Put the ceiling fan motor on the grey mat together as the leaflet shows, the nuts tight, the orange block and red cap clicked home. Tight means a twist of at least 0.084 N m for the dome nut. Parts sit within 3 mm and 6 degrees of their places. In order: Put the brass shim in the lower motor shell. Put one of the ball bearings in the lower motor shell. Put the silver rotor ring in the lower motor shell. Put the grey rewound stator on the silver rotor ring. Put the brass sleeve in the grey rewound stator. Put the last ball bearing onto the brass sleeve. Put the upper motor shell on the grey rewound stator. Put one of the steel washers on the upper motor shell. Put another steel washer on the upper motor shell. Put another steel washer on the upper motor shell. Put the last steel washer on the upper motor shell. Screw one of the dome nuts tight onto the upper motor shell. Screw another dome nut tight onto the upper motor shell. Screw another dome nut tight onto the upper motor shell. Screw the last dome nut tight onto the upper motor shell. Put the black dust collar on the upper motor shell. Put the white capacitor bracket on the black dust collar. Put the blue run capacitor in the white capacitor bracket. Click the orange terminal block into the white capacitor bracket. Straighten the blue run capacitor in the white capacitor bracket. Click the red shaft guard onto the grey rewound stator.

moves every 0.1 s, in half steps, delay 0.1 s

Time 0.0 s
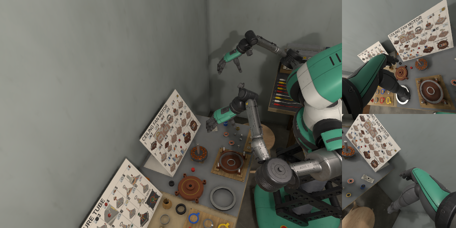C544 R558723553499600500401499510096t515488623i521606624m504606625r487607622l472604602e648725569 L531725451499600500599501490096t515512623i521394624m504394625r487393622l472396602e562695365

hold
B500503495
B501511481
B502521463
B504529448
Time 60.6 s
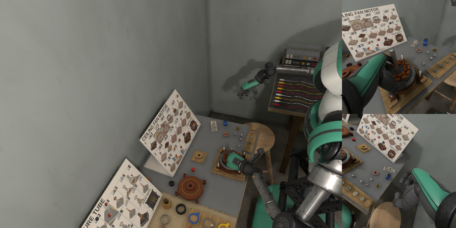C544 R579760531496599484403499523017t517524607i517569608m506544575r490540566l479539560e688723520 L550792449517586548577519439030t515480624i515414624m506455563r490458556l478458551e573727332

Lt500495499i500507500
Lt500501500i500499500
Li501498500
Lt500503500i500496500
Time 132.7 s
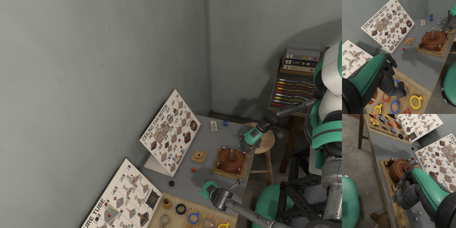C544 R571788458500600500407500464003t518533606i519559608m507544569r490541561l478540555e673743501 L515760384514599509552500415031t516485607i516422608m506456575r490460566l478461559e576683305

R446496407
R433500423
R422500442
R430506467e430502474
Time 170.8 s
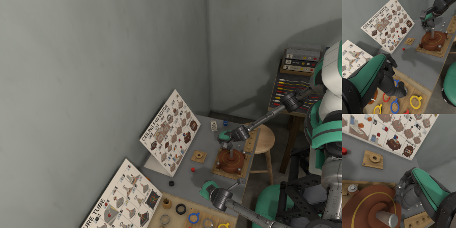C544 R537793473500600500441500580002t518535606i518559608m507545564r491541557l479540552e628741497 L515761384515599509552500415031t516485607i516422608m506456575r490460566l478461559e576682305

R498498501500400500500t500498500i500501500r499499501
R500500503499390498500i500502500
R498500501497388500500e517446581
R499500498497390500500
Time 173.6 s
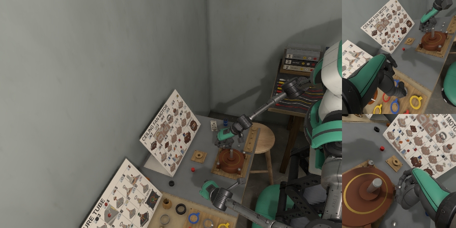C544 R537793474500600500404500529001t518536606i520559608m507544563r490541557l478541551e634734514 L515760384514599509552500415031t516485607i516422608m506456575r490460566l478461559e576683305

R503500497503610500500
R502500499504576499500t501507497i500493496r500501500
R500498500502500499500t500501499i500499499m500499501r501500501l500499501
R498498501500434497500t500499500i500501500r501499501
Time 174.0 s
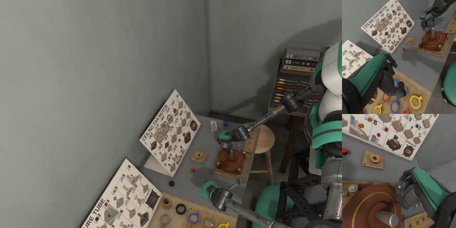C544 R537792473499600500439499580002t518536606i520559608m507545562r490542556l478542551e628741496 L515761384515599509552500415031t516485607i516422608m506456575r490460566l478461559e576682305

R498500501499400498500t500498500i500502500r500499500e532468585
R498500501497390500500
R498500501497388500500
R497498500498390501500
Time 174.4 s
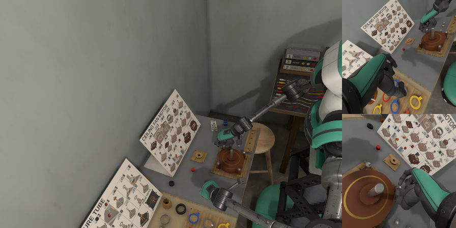C544 R537793473501600501402501519004t518533606i520561608m507544563r490541557l478541552e633735511 L516760384514599509552500415031t516485607i516422608m506456575r490460566l478461559e576683305

R498498501498402501500
R498498501497412500500t500499500
R497500503497418500500
R495500504498420501500t500500499i500501500m500500503r500500502l501500501e455460508
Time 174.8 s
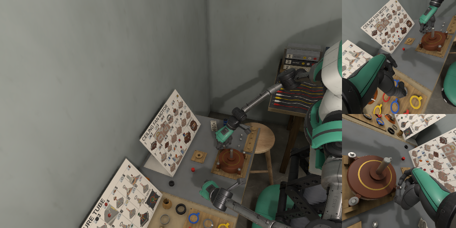C544 R536793473501600501413501451005t518533606i520561608m507544563r490541557l478541552e631724522 L515760384514599509552500415031t516485607i516422608m506456575r490460566l478461559e576683305

R496498501498420501500t500502500i499498500m499499511r500499509l501498508
R496498498497430500500t500505500i499495499
R499498496497444500500i499499499
R500498497500480500500t500503498i500497498m500501501l500500501
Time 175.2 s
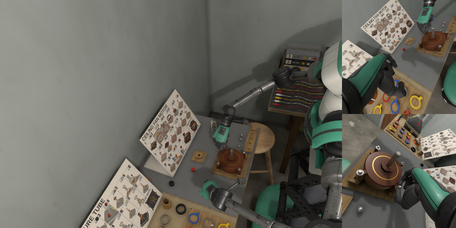C544 R536793473500600501451500413003t518534607i519559608m506543573r490540565l479539559e622719521 L515761384514599509552500415031t516485607i516422608m506456575r490460566l478461559e576683305

R500498500500522500500t501508495i501493496m500500497r500501498l500501498
R501500502500554500500t502512493i502489494r500500497l501500497
R503500500500570500500t501509495i501492496m500500497l501501497e539510517
R504498499502578499500t500506497i501494497m500500497r500500497l501501498e543524506
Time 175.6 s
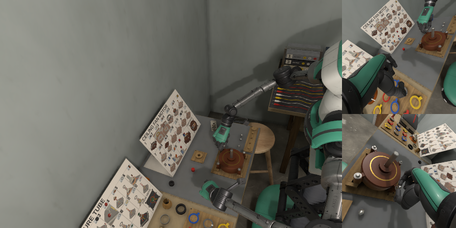C544 R536793473500600501434500424001t518535606i519559607m506543571r490540563l479539557e623719521 L515761384515599509552500415031t516485607i516422608m506456575r490460566l478461559e576683305

R504498499500580500500t500508496i501493496m501500497r500500497l500500498
R503500497500582500500t501509495i502491495m500500497l500500498
R503500497502590499500t501510494i501490494m500500497r500500497l500500498
R503498497503602500500t501511494i501489494m500500497l500501498
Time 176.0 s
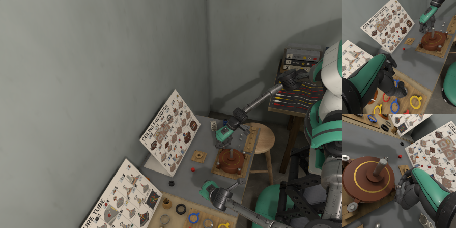C544 R536793474501600500403501475001t517535606i519560608m506543567r491540560l479540554e632725521 L515761384515599509552500415031t516485607i516422608m506456575r490460566l478461559e576683305

R503498497503610500500i502489494m500500497r500501497l500501498
R503498497503614500500l500501498e485554417
R503498497503614500500m500501498r499501498
R502498499503610500500
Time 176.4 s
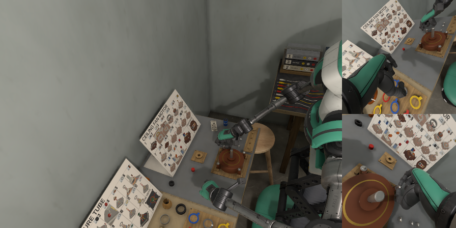C544 R537793474500600500415500552001t518536605i518560608m506543564r491541557l479541552e633737508 L516760384514599509552500415031t516485607i516422608m506456575r490460566l478461559e576683305

R502498499t500505497i501494497
R500498500502484499500t500501500i500501500m500499501r501500501l500500501e503494516
R498498501502424499500t500499500
R500498503500396500500t500498500i500502500
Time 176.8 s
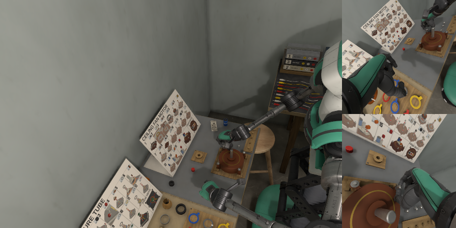C544 R537792473500600500427500569002t517535606i518560608m506544564r490541557l478541552e629741498 L515761384515599509552500415031t516485607i516422608m506456575r490460566l478461559e576683305

R498500501499388498500e525454588
R497500500497386500500
R497500500497392500500
R497498503498404501500
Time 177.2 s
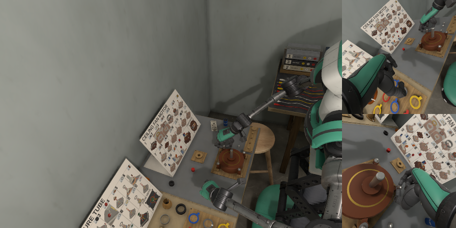C544 R537793473501600501400501494004t517533606i518562608m506543564r491541557l478541552e634732515 L516760384514599509552500415031t516485607i516422608m506456575r490460566l478461559e576683305

R497498503498412501500
R497498503497416500500
R497498503497418500500e456464502
R497498500497422500500t500499501i500496500m500500510r499499509l501498507
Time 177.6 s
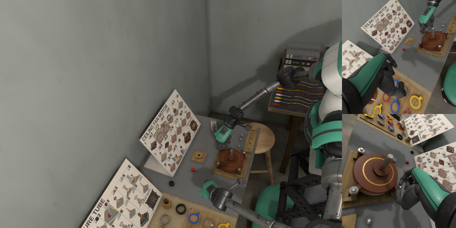C544 R536793473501600501424501435004t518533606i518562608m506543564r491541557l478541552e628721522 L516760384514599509552500415031t516485607i516422608m506456575r490460566l478461559e576683305

R496498498498434501500i501495500
R497500497497452500500t500501500i500499499
R500500500497492500500t501507497i501497497m500501501r500501500l500500501
R501498502500532500500t501512495i501493495m500500497r500500497l500500497
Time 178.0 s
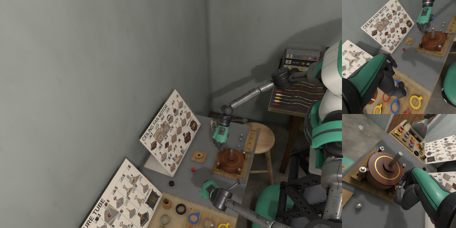C544 R536792473500600500456500410004t518533606i518559608m506543574r490540566l479539559e620719519 L515761384515599509552500415031t516485607i516422608m506456575r490460566l478461559e576682305

R504500502502558499500t501513494i502490495
R503498500502570499500i502490494m500500497r500500497
R504500499500576500500i502489494m500500497r500500497l501501498
R505500496500578500500m500500497l501501498
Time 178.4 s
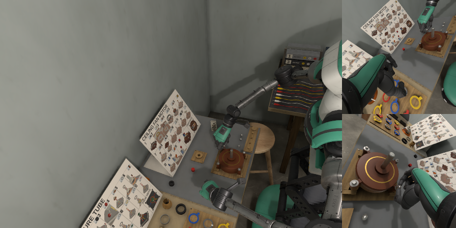C544 R536793474501600501422501437001t518535606i519559607m506543570r490540562l479539556e625719523 L515760384515599509552500415031t516485607i516422608m506456575r490460566l478461559e576682305

R505500496500580500500m500500497r500500497l500501498
R505500496500590500500m500500497l500500498
R503500497503602500500m500500497r500501497l500500498
R503498497503610500500
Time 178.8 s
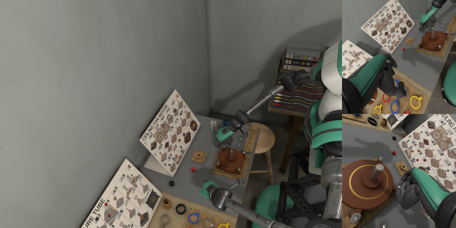C544 R536793474501600500400501495001t517536606i518560608m506543566r490540559l479540553e632726521 L515761384515599509552500415031t516485607i516422608m506456575r490460566l478461559e576682305

R503498497503614500500m500501498r500501498l500501498
R502500496503614500500
R502500496503608500500e456532407
R500498497503556500500t501505498i501494497
